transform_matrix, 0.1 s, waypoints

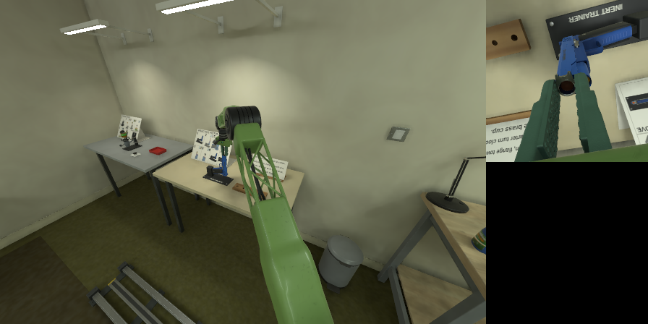R 1074 49 227, -1 0 -100, 65 76 0, 17. Base. Head -14 29. Camera 28 173 761, 85 -21 -49, -24 -97 0
matrix: -0.756 0.655 -0.009 1.074 0.655 0.756 0.004 0.049 0.009 -0.003 -1.000 0.227; gripper: 0.017
base: 0.000 0.000 0.000
head: -0.243 0.510

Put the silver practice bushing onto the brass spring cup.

matrix: -0.756 0.655 -0.004 1.073 0.655 0.756 0.012 0.049 0.011 0.007 -1.000 0.228; gripper: 0.022
base: 0.000 0.000 -0.001
head: -0.230 0.520
